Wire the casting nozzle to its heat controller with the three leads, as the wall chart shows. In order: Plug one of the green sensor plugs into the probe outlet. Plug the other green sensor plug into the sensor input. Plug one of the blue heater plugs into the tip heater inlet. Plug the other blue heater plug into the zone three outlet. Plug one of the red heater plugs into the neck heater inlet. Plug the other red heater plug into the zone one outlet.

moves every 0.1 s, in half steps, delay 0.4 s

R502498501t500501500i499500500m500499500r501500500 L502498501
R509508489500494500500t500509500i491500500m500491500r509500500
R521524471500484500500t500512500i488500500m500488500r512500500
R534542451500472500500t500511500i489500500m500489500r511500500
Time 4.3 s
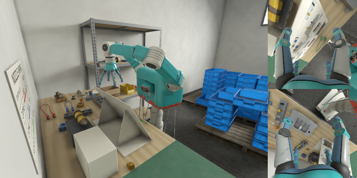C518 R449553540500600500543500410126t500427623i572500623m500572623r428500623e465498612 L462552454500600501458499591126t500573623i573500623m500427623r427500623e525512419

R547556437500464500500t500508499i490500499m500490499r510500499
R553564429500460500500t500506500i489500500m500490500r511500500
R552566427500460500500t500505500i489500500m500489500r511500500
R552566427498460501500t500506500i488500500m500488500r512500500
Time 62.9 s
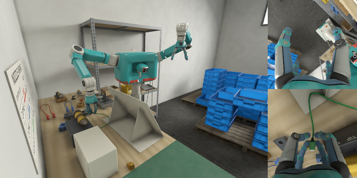C518 R427605453501600500439501420023t500483623i516500623m500520625r480500625e391508499 L585519504499600500411499454126t500573623i573500623m500427623r427500623e619491564

Rm500490496r510500496
Rm500489495r510500495
Rr511500495
Rm500488494
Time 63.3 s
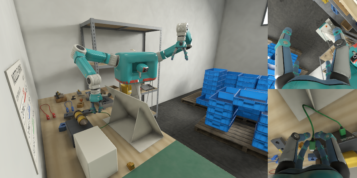C518 R437600445500600500445500417023t500483623i517500623m500520625r481500625e397507493 L585519504499600500411499454126t500573623i573500623m500427623r427500623e619491564

R496498501m500488494r511500495 L498498501 B502501500
Rm500487494r512500494 B512501500
Rm500487494 B527501500
Rr513500494 B540500494
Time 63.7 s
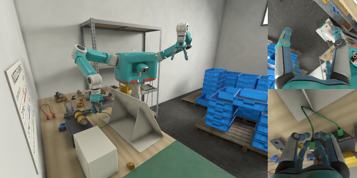C518 R437600444500600500445500416023t500483623i517500623m500520624r481500624e399507492 L585519504499600500411499454126t500573623i573500623m500427623r427500623e619491564

R506502492m500486494r513500494 B546500491
Rr514500494 B544499490
Rm500485493 B535499490
Rr515500493 B520499491
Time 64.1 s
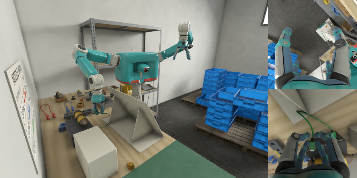C518 R443599437500600500446500416022t500483623i517500623m500519624r481500624e403507486 L590519500499600499412499453126t500573623i573500623m500427623r427500623e622491561

L494492510
Rm500484493
Rr516500493
Rm500483492r516500492
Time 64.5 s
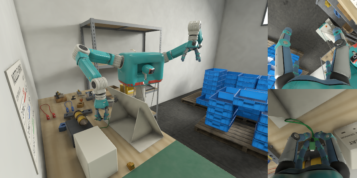C518 R451600422500600501446500416022t500483623i517500623m500519624r481500624e411507471 L598520482499600500411499453126t500573623i573500623m500427623r427500623e631491544

Rr517500492
Rm500483492
Rm500482492
Rm500482491r518500491
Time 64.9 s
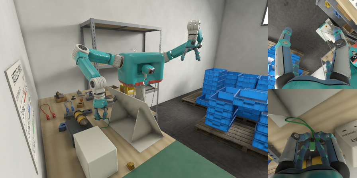C518 R449600423500600500445500417022t500483623i517500623m500519624r481500624e410507471 L597519482499600500411499454126t500573623i573500623m500427623r427500623e631491542

Rm500481491
B500500500
Rr519500491
R500498500
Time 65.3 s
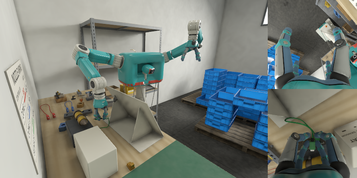C518 R449600423500600500445500417022t500483623i517500623m500519624r481500624e410507471 L597519482499600500411499454126t500573623i573500623m500427623r427500623e631491541

R511506487500496500500m500480490r520500490
R524516466500490500500
R539526446500486500500
R548532433498482501500m500479490r521500490
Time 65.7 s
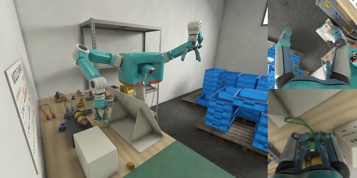C518 R449600422500600500445500417022t500483623i517500623m500519624r481500624e410507471 L597519482499600500411499454126t500573623i573500623m500427623r427500623e631491541

R547536437500474500500m500479489r521500489
R541538447500466500500
R536538457500460500500r522500489
R532538466501454502500m500478489
